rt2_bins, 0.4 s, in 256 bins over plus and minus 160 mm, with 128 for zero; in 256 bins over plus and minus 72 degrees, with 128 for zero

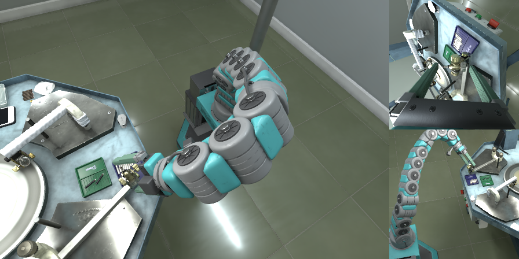R 298 -530 848, -52 -51 -69, 71 20 -68, 79. Camera 516 -500 1354, -44 29 -85, 48 87 5

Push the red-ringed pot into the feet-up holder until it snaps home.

0 127 127 126 134 133 132 106
